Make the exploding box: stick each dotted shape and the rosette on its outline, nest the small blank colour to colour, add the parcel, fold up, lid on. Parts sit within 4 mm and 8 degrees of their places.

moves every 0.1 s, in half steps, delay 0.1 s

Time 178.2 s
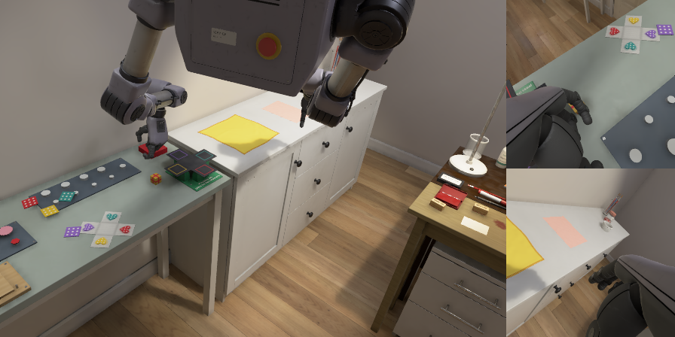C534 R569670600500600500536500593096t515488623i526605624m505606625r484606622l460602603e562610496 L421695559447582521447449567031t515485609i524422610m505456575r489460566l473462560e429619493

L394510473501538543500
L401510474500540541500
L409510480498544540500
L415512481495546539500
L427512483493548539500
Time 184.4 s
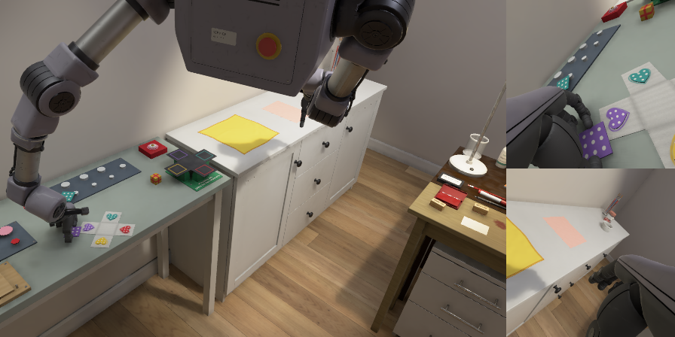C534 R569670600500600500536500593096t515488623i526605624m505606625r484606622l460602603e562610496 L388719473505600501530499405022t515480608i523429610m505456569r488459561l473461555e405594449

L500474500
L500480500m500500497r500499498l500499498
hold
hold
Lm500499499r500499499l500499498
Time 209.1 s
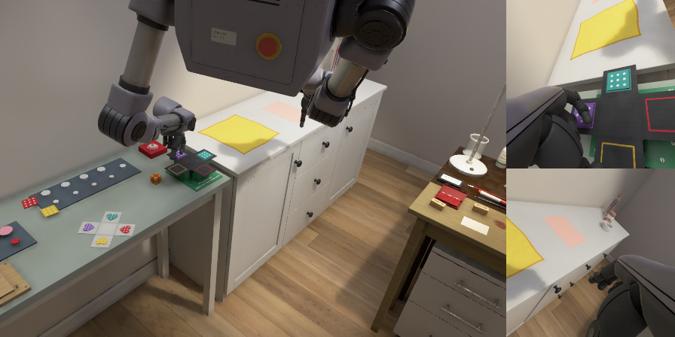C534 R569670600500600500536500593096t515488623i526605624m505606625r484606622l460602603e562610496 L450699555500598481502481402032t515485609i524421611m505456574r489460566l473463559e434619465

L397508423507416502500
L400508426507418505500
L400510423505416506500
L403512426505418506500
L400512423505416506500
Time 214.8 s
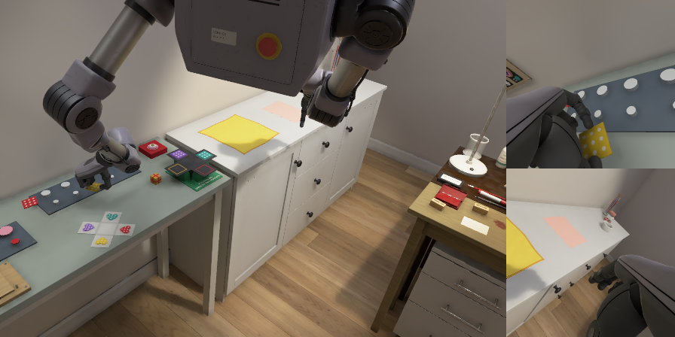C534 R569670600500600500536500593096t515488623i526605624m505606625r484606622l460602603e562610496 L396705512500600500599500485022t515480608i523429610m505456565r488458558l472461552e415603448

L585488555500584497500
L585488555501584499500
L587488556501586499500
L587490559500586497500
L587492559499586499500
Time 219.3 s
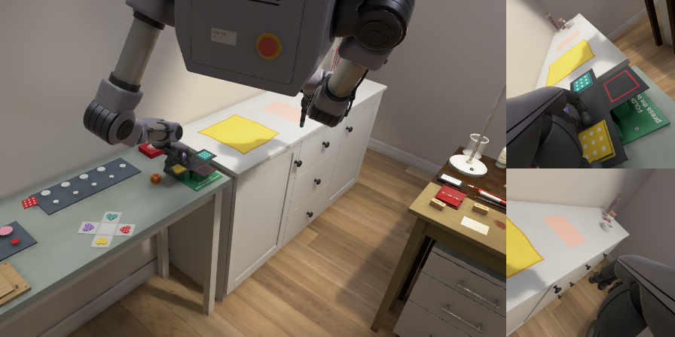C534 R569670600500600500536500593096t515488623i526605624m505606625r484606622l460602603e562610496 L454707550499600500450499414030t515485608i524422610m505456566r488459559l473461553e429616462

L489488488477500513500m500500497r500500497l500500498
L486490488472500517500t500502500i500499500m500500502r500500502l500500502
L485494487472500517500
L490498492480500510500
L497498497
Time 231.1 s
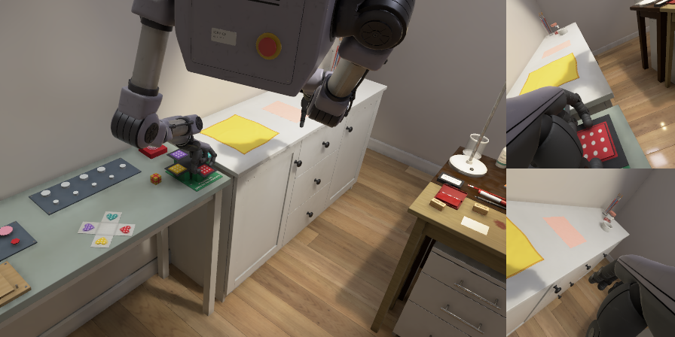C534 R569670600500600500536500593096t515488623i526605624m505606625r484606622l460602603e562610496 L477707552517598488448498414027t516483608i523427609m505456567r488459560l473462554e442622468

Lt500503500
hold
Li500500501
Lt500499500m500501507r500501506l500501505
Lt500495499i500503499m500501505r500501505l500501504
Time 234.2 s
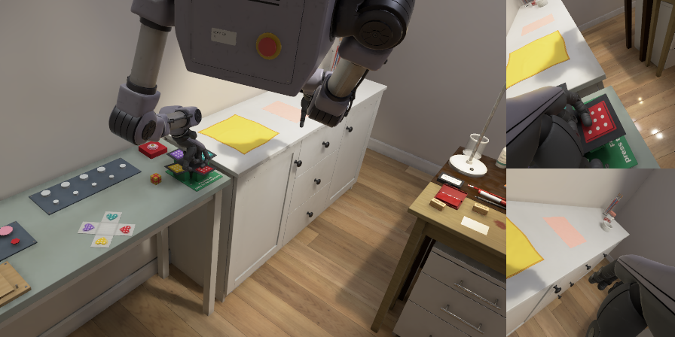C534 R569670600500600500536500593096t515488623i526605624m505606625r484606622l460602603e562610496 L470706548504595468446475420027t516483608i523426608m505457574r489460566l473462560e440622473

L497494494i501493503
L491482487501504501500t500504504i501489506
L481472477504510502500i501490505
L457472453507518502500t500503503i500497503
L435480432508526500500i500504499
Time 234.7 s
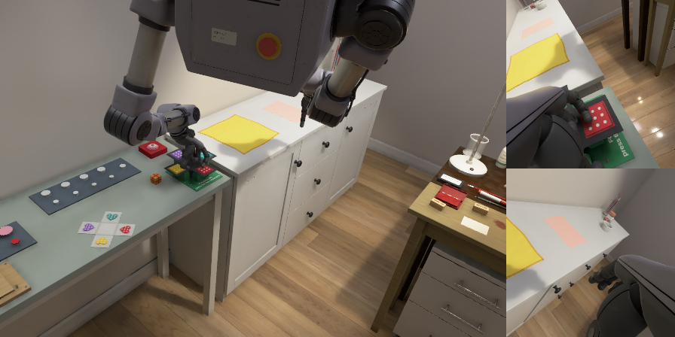C534 R569670600500600500536500593096t515488623i526605624m505606625r484606622l460602603e562610496 L468702546502595469443476421035t516486611i524415614m505457574r489460566l473462560e437621469

L417494416513534499500
L412504410514536498500i500504498
L409512407514538498500
L409516407513536496500
L407520404514538495500
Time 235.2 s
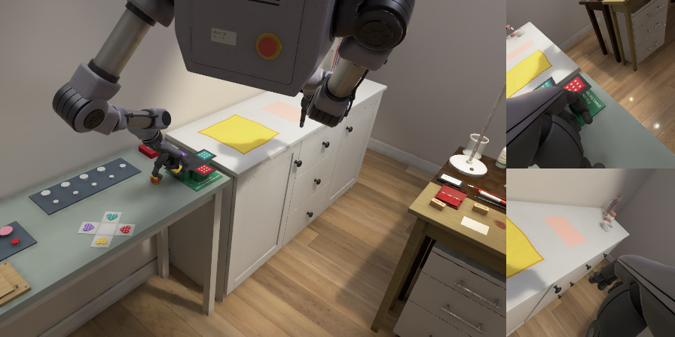C534 R569670600500600500536500593096t515488623i526605624m505606625r484606622l460602603e562610496 L448701526495598480423484438034t516487612i524420613m505457574r489460566l473462560e413606457

L407520404513538493500
L408522405513538493500
L409526407513538493500
L415528413512534492500
L423528422510532491500
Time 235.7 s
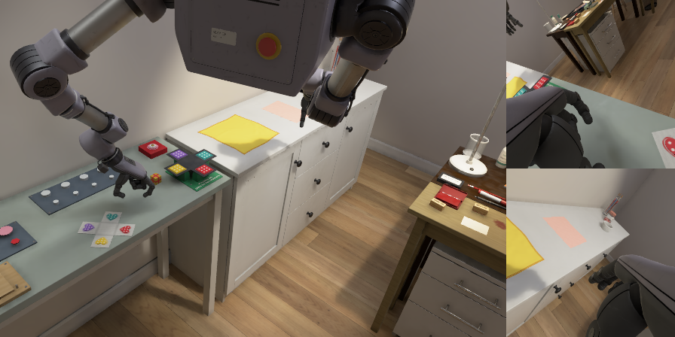C534 R569670600500600500536500593096t515488623i526605624m505606625r484606622l460602603e562610496 L427706505495600492408493462034t516487612i524420613m505457574r489460566l473462560e395588458

L446528447507524493500
L467530467503516494500
L488522484
hold
L500500500500500500500
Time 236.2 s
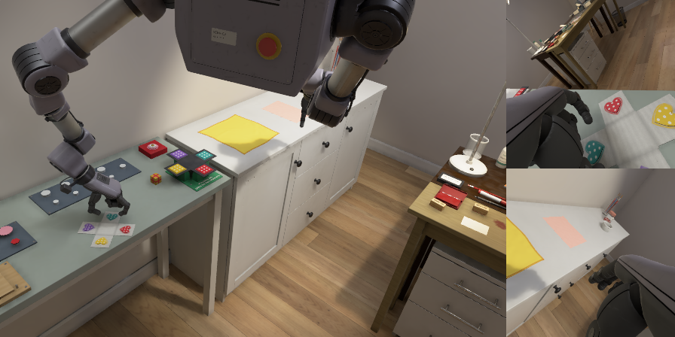C534 R569670600500600500536500593096t515488623i526605624m505606625r484606622l460602603e562610496 L412713490500600500402500482034t516487612i524420613m505457574r489460566l473462560e395590462

L500500500
hold
L500502500
L501510501
L501520501
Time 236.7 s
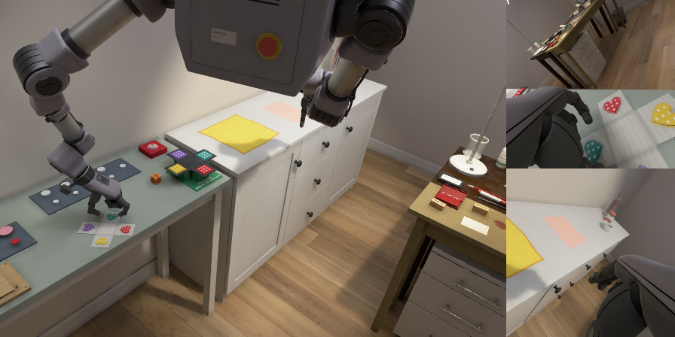C534 R569670600500600500536500593096t515488623i526605624m505606625r484606622l460602603e562610496 L412714490500600500402500483034t516487612i524420613m505457574r489460566l473462560e395590462

L501524501
L501524501
L501520501
L501516499
Lt500499498i500502498
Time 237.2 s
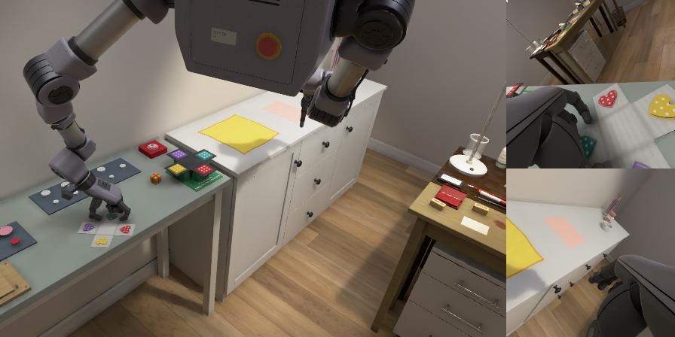C534 R568670600500600500536500593096t515488623i526605624m505606625r484606622l460602603e562610495 L412719490500600500402500483034t516487611i524420612m505457574r489460566l473462560e399595463

Lt500495497i500506497
hold
Lt500495499i500506499
Lt500495500i500505500
Lt500496500i500502500r500500499
Lt501493499i500504499m500500497r500500497l500500498
Li500505499
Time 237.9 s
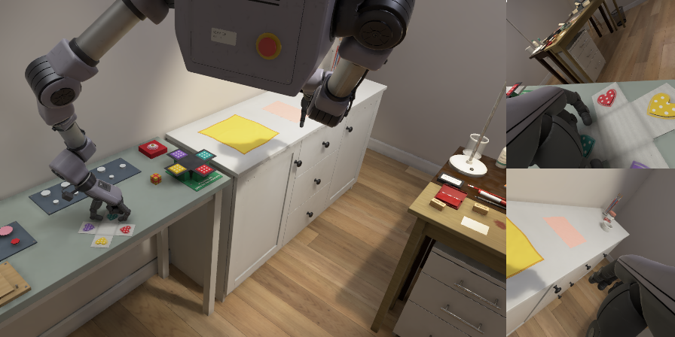C534 R569670600500600500536500593096t515488623i526605624m505606625r484606622l460602603e562610496 L412720490500600500402500483028t515483608i524424609m505457574r489460566l473462560e400596463

Lm500500497r500500497l500500497
Lt500493499m500500497r500500497
Lm500500497l500500498
Lm500500497r500500497l500500498
hold
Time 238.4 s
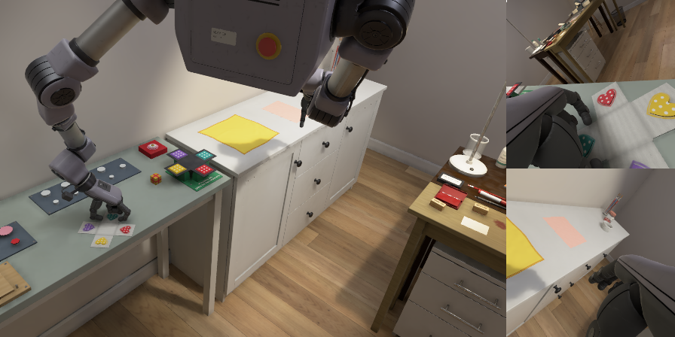C534 R569670600500600500536500593096t515488623i526605624m505606625r484606622l460602603e562610496 L412720490500600500402500483028t515483608i524424609m505457569r489460561l473462556e400596463

Lm500500497r500499497l500500498
L500498500
L500490500m500500497r500499497l500499498
L500480500
L499468501t501494499m500499498r500499498l500499498
L499462501
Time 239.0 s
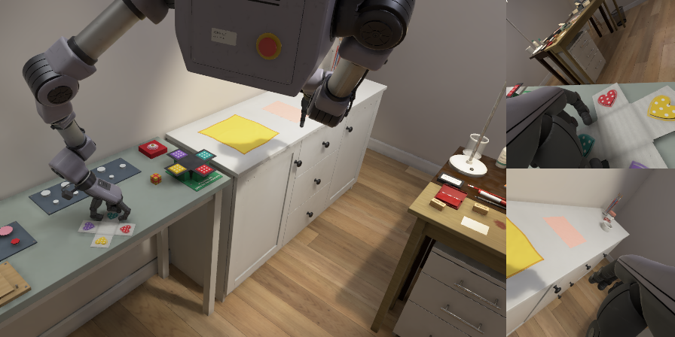C534 R569670600500600500536500593096t515488623i526605624m505606625r484606622l460602603e562610496 L412718490500600500402500482027t515482609i524423610m505456565r488459557l473462553e399594463

L500458503
L508464509500502500500m500499499r500499500l500499499
L517470522500506500500
L534474543500510500500
L545476561500516500500
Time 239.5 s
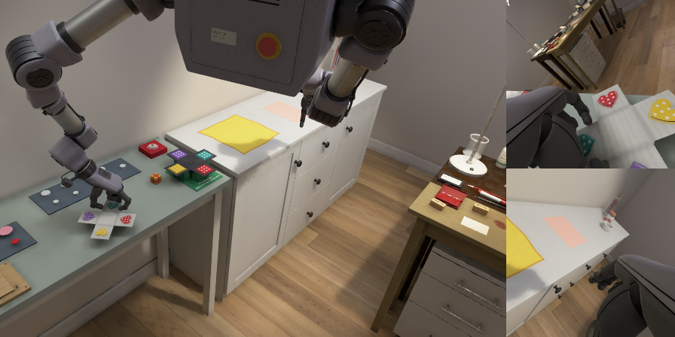C534 R569670600500600500536500593096t515488623i526605624m505606625r484606622l460602603e562610496 L413709492500600500401500484028t515482609i524423610m505455563r488457556l472461551e392585462

L556478576501520499500
L561480585501520499500
L563480586500520500500
L564482588500522500500
L563484586500522500500
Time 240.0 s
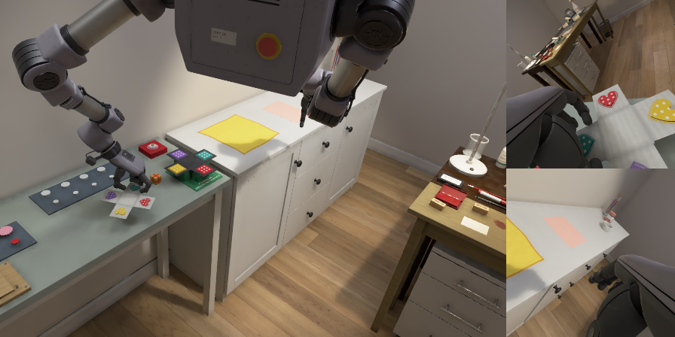C534 R569670600500600500536500593096t515488623i526605624m505606625r484606622l460602603e562610495 L427703511500600500400500500028t515482609i524423610m505455563r488457556l472460551e394590467

L563484586500522500500
L564484585500522500500
L563486586500522500500
L563488586500522500500
L563488586500520500500
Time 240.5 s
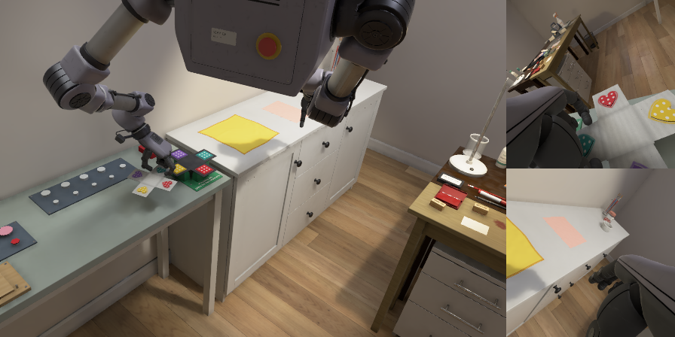C534 R569670600500600500536500593096t515488623i526605624m505606625r484606622l460602603e562610495 L443699533500600500402500520028t515482609i524423610m505455563r488457556l472460551e405605476

L564490585500520500500
L563490583500522500500
L564492588500522500500
L564492588500522500500
L559494582500520500500
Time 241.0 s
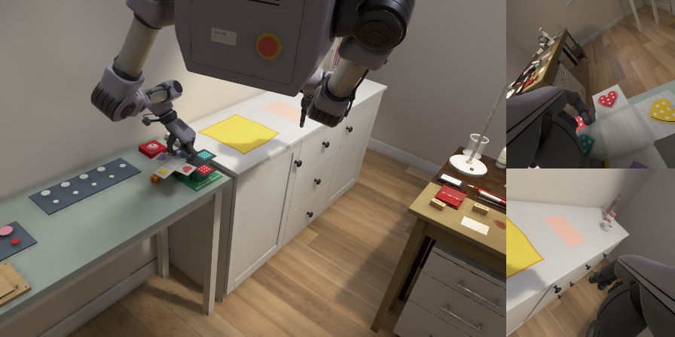C534 R569670600500600500536500593096t515488623i526605624m505606625r484606622l460602603e562610495 L458697552500600500407500536028t515482609i524423610m505455563r488457556l472460551e426618494

L552496572501518501500
L539504551501514501500
L526512531500508500500
L511512512499504501500
hold
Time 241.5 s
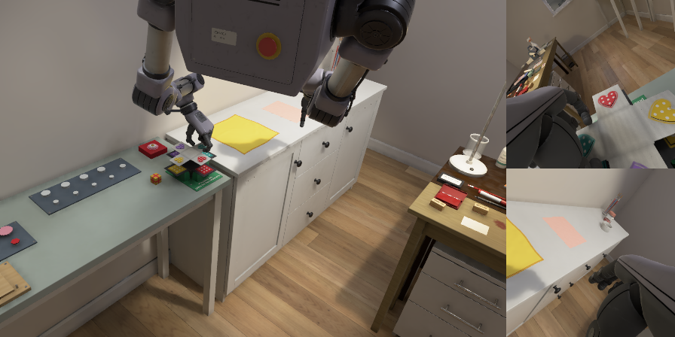C534 R569670600500600500536500593096t515488623i526605624m505606625r484606622l460602603e562610495 L471697570501600500414501551028t515482609i524423610m505455563r488457556l472460551e445620512

hold
hold
L497512500t502494499i499506498l500499500
L499524501
L500530500
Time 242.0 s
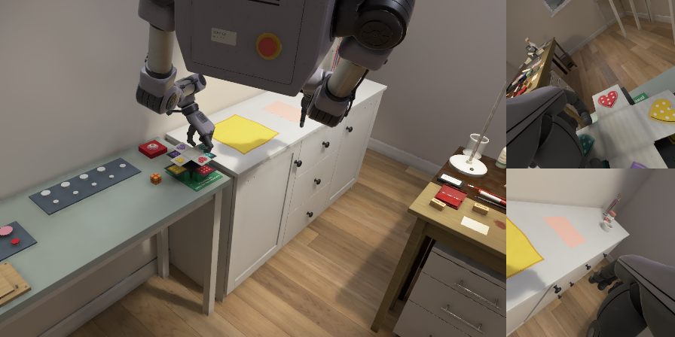C534 R569670600500600500536500593096t515488623i526605624m505606625r484606622l460602603e562610495 L472697571500600500414500551028t515482609i524423610m505455563r488457556l472460551e446620513

L500528500
L499524501
L499520501
L500512500
L500508500
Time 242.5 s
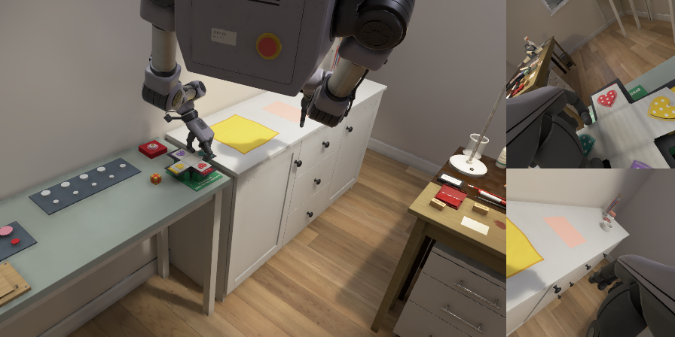C534 R569670600500600500536500593096t515488623i526605624m505606625r484606622l460602603e562610495 L471705571500600500414500551028t516482609i524424610m505455563r488457556l472459551e450619517

hold
L500502500
hold
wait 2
L500498503
hold
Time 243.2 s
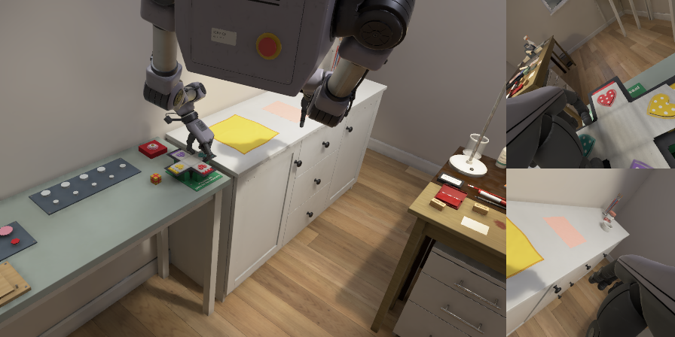C534 R569670600500600500536500593096t515488623i526605624m505606625r484606622l460602603e562610496 L471706571500600500414500551028t516482609i524424610m505455563r488457556l472459551e450619517

L499500501
hold
L500502500
hold
L500500500501502499500
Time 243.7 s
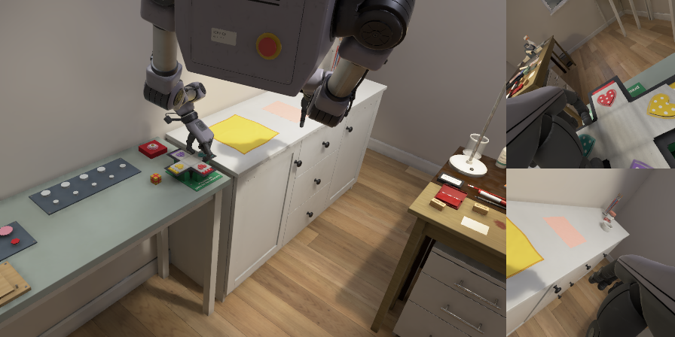C534 R569670600500600500536500593096t515488623i526605624m505606625r484606622l460602603e562610496 L471706571500600500414500551028t516482609i524424610m505455563r488457556l472459551e450619517

hold
L500500500500500500500
Lt500495499i499505498
Lt500498500i500502500
Lt500501500i500499500
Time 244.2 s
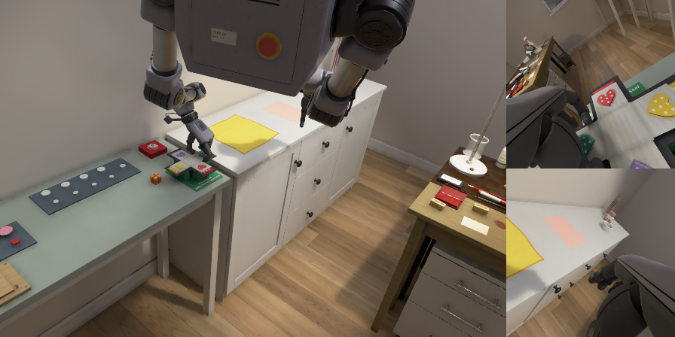C534 R569670600500600500536500593096t515488623i526605624m505606625r484606622l460602603e562610496 L471706571500600500414500551028t516482609i524424610m505455563r488457556l472459551e450619518

hold
Lt500502500i500498501
Lt500503501i500498502m500501504r500501503l500501503
Li500499501m500500506r500502506l500501504
Lm500500506r500503507l500501504
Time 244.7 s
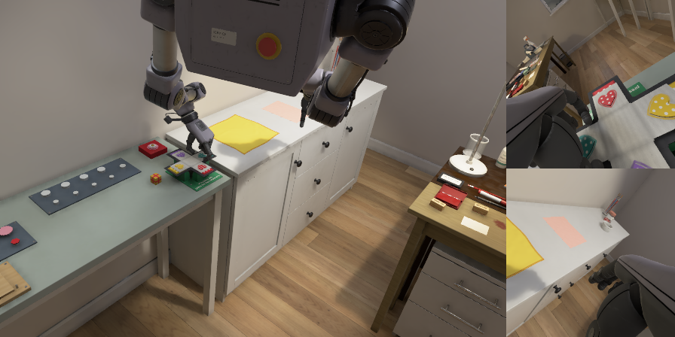C534 R569670600500600500536500593096t515488623i526605624m505606625r484606622l460602603e562610496 L471706571500600500414500551031t516485609i524421611m505455565r488458557l472460552e450619518

L500498500m500500506r500502506l500501504
L500492500m500501505r500501504l500501504
L500484500m500501504r500500503l500501503
L499470499l500501502
L499460499m500500501
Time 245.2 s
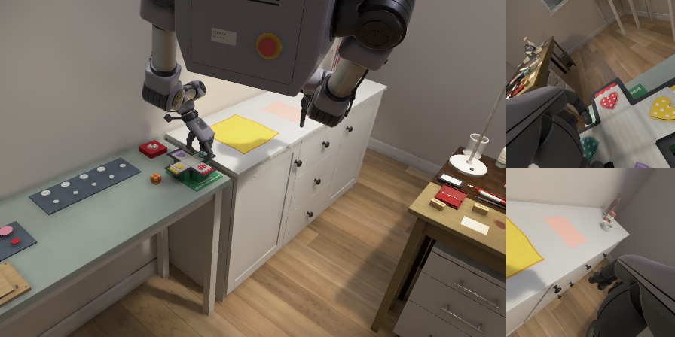C534 R569670600500600500536500593096t515488623i526605624m505606625r484606622l460602603e562610496 L471704571500600500414500552032t516486610i524422611m505456573r489460565l473462558e449619516

L500470500m500500501
Ll500500501
hold
hold
L493498495500492500500t500498499i500502499
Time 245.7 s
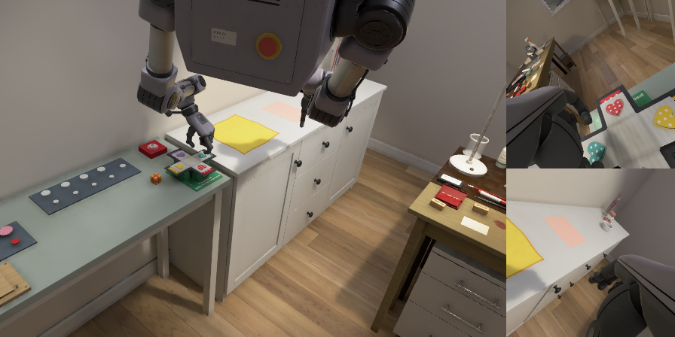C534 R569670600500600500536500593096t515488623i526605624m505606625r484606622l460602603e562610496 L471699571500600500414500551032t516486610i524422611m505456574r489460566l473462560e447620514

L485496489500482500500t500498500l500500499
L468496477500462500500t500495499i500505499m500500497r500500497l500500497
L459498470500446500500t500501500i500499500m500501500r500500501l500501500
L448500461500432500500t500500499i500500499m500500501r500500501l500500501
L445500458501426499500
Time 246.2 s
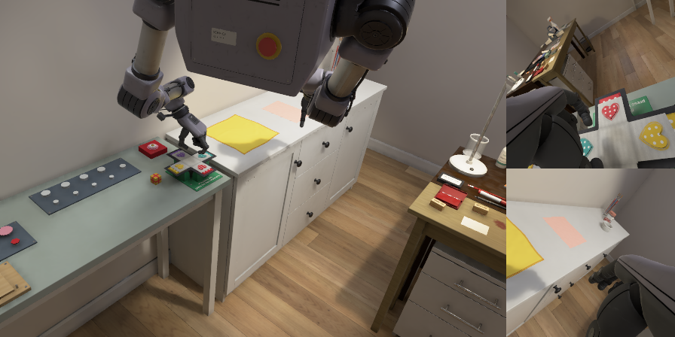C534 R569670600500600500536500593096t515488623i526605624m505606625r484606622l460602603e562610496 L465698566499600500403500524028t516483609i524424610m505457573r489460565l473463558e436620504

L444500456501424499500
L444502456501424499500
L445506458500424500500i500500501
L442508458500424500500
L442508458501424499500
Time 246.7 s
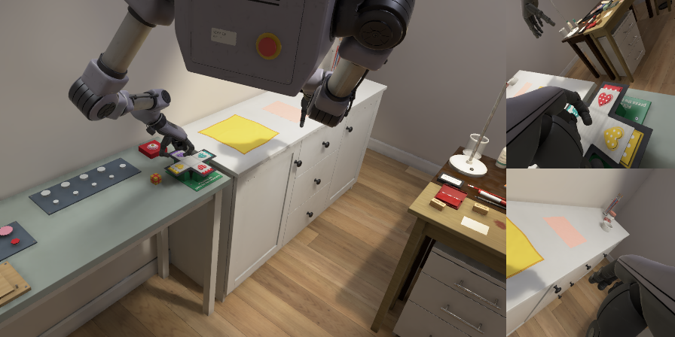C534 R569670600500600500536500593096t515488623i526605624m505606625r484606622l460602603e562610496 L451699556500600499409499459028t516483608i524424610m505456575r489460566l473462560e415612481

L441510456503424500500
L447520459501428501500
L455532465501436501500
L467540473501452501500
L480540481501470501500
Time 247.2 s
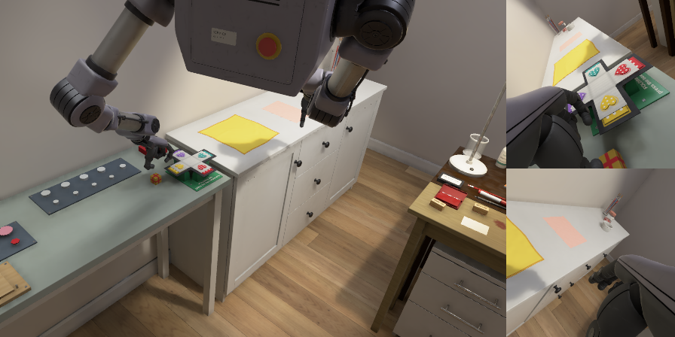C534 R569670600500600500536500593096t515488623i526605624m505606625r484606622l460602603e562610496 L437704546500600499450500414028t516483608i524424610m505456575r489460566l473462560e412607463

L489528491501486501500
hold
hold
hold
L501512501
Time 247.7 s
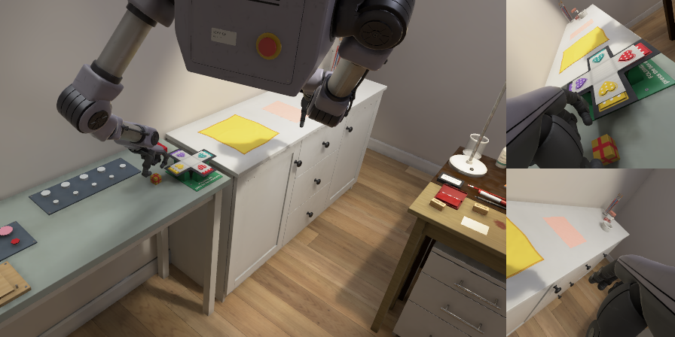C534 R569670600500600500536500593096t515488623i526605624m505606625r484606622l460602603e562610496 L435708544500600500458500409028t516483608i524424610m505456575r489460566l473462560e417609460

L500524503500498500500
L500534503
L500536500
L500532500
L500526500
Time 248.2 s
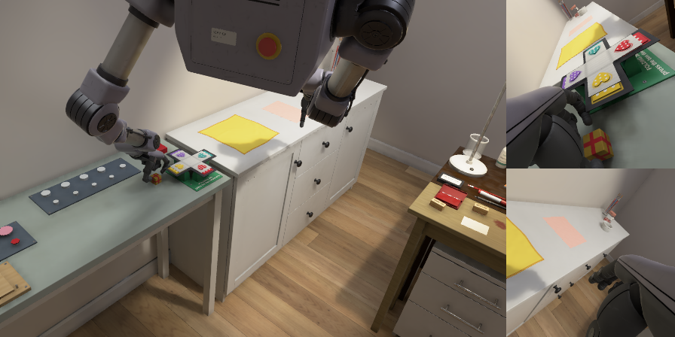C534 R569670600500600500536500593096t515488623i526605624m505606625r484606622l460602603e562610495 L435715545500600500459500409028t516483608i524424610m505456575r489460566l473462560e420612463

L500514500
L500506500
hold
Lt500497500i500502500
Lt500493500i500505500
Li500505500
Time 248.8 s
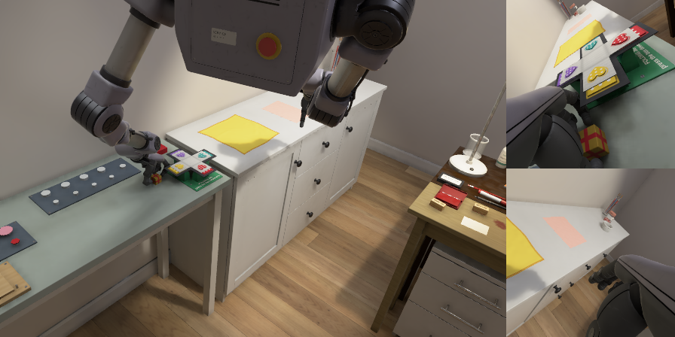C534 R569670600500600500536500593096t515488623i526605624m505606625r484606622l460602603e562610495 L435717545500600500459500409027t516482608i523425610m505456574r489460566l473462560e422613464

Li500505500
Li500505500
Li500505500
Lt500504500i500505500
Li500505500
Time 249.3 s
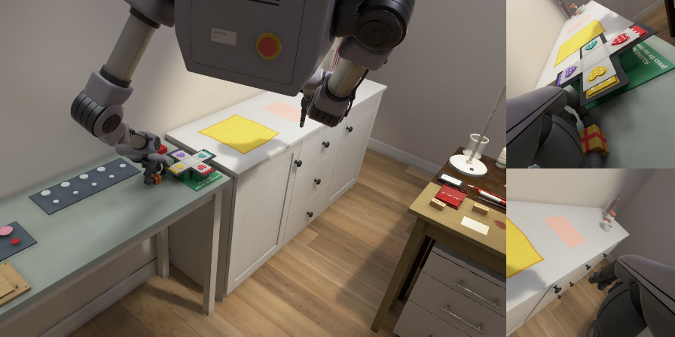C534 R569670600500600500536500593096t515488623i526605624m505606625r484606622l460602603e562610496 L435717545500600500459500409017t516477609i523433610m505456574r489460566l473462560e422613464

Li500505500
Li500506500
Lt500497500i500502499m500501500
Lt500494499i500503498m500500498r500500498l500500498
Lt500491498i500505496m500500497r500500497
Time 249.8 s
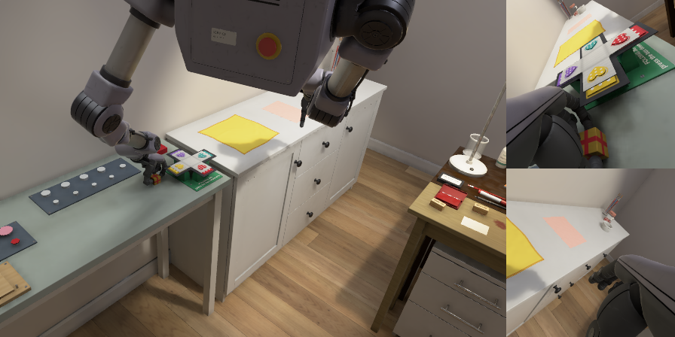C534 R569670600500600500536500593096t515488623i526605624m505606625r484606622l460602603e562610496 L435717545500600500459500409017t516479609i522439610m505457574r489460566l473462560e422613464

Lt500492498i499507496m500500497l500500497
Lt500493498i499509496m500500497r500500497
Lt501492498i499510496m500500497r500500497l500500498
Lm500500497l500500498
Lt501493497m500500497r500500497l500500498
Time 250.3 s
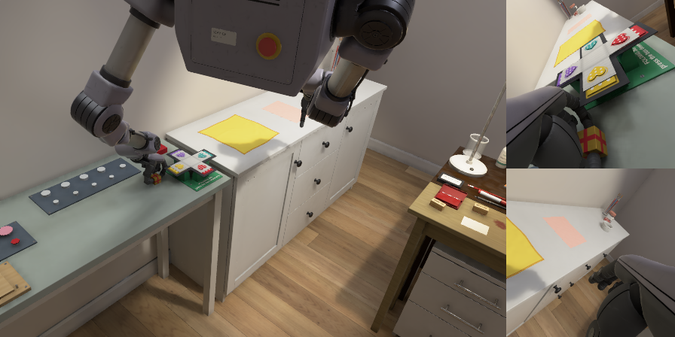C534 R569670600500600500536500593096t515488623i526605624m505606625r484606622l460602603e562610496 L435717545500600500459500409013t515475609i522438610m505456569r489460562l473462556e422613464

hold
L500500500i499509495m500500497r500499497l500499498
L500494500
L501482501m500500497r500499498l500499498
L508456506
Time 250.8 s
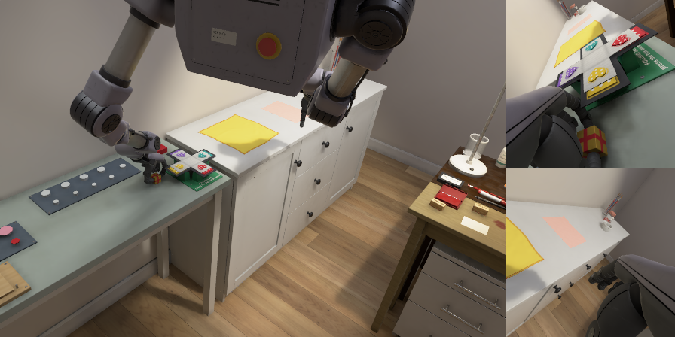C534 R569670600500600500536500593096t515488623i526605624m505606625r484606622l460602603e562610496 L435716545500600500459500409013t515475609i522437610m505456565r488459558l473461553e422613464

L521434514500502500500m500499498r500499498l500499498
L543424529500504500500
L563428542500504500500
L581442553500506500500
L583464555500506500500
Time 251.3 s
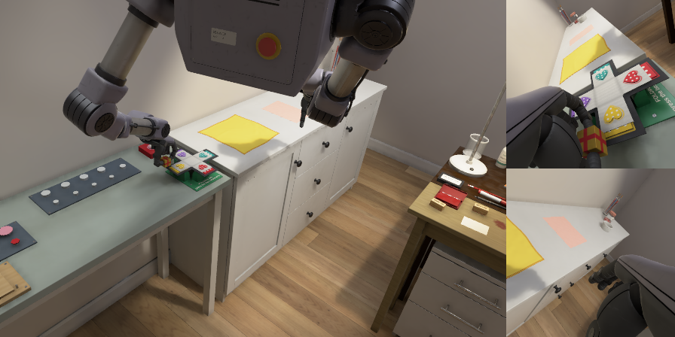C534 R569670600500600500536500593096t515488623i526605624m505606625r484606622l460602603e562610496 L445700551500600500457500410014t515475609i522437610m505455563r488458556l472460551e420611461

L583484555500506500500
L574502549499506499500
L555512536
L533514521
L514510509
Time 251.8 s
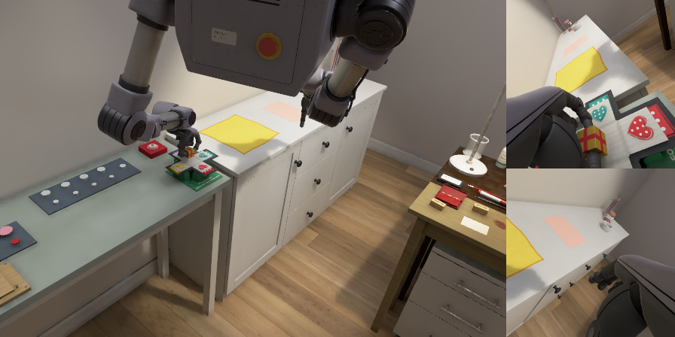C534 R569670600500600500536500593096t515488623i526605624m505606625r484606622l460602603e562610495 L463698563500600500453500412014t515475609i522437610m505455563r488458556l472460551e435620468

hold
hold
hold
L504508502501494501500
L508518503501488501500
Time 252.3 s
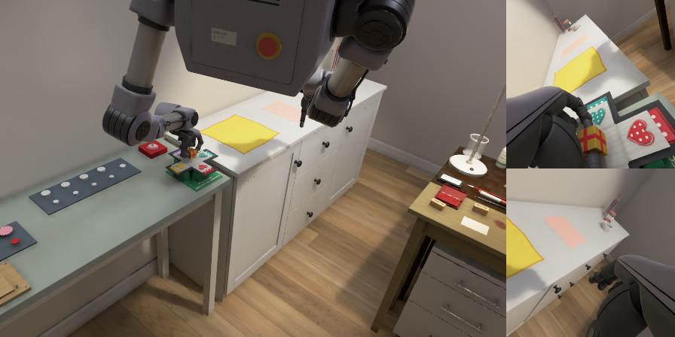C534 R569670600500600500536500593096t515488623i526605624m505606625r484606622l460602603e562610496 L464699564500600500453500412014t515475609i522437610m505455563r488458556l472460551e437621470

L510522502501488499500
L503516500
L500512500
L500510500
hold
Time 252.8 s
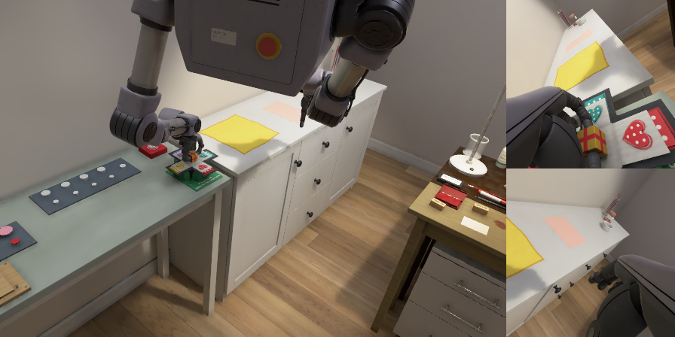C534 R569670600500600500536500593096t515488623i526605624m505606625r484606622l460602603e562610496 L465704564500600500458500409014t515475609i522437610m505455563r488458556l472460551e441622470

hold
hold
Lt501497499i500505498
Lt500501500i500501500
Li500499500
Lt500501500
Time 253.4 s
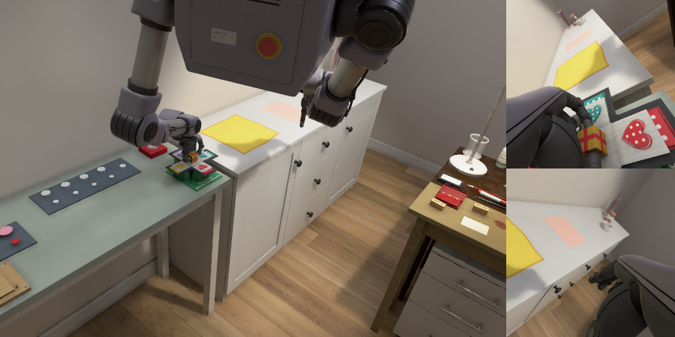C534 R569670600500600500536500593096t515488623i526605624m505606625r484606622l460602603e562610496 L465704564500600501458501409014t516475609i522437610m505455563r488458556l472460551e441622470

Lt500501500i500499500
Lt500501500i500499500
Lt500506501i501495499m500500501r500500501
Lt500508500i501490499m500501505r500501505l500501504
Lt500506500i501492499m500500506l501502505
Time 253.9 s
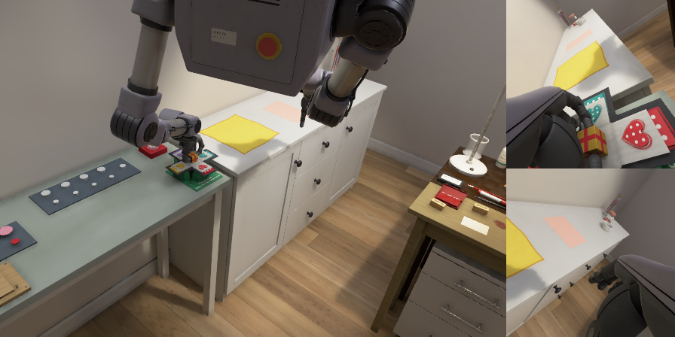C534 R569670600500600500536500593096t515488623i526605624m505606625r484606622l460602603e562610496 L465704564500600501458501409021t515480609i523433610m505456563r488458556l472460551e441622470

Lt500501499m500500506r500501505l501502506
Lt500497499m500500506r500501505l500501504
Lm500501505r500501505l500500503
L500494500l500500502
L500486500m500500502r500500502
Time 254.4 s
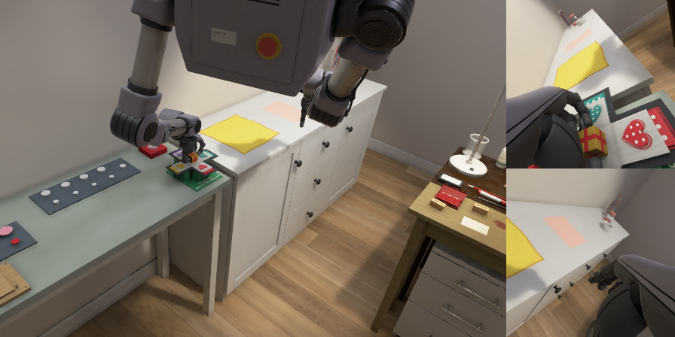C534 R569670600500600500536500593096t515488623i526605624m505606625r484606622l460602603e562610496 L465704564500600501458501409025t515482608i523426610m505456572r489460564l473462558e441622470

L500472500
L500456500
L500442500
L500436500
L500448500
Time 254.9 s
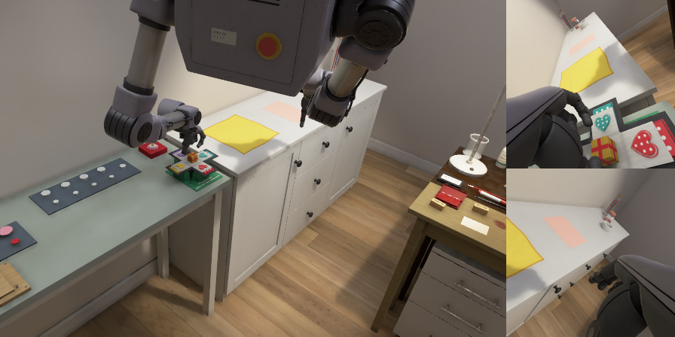C534 R569670600500600500536500593096t515488623i526605624m505606625r484606622l460602603e562610496 L465694564500600501459501409024t515481608i523426610m505456574r489460566l473462559e439621467

L500472500
hold
L500500500
hold
Lt504498501i500497502m500500501
Lt524485504i502482507m500501515r500501507l500500502
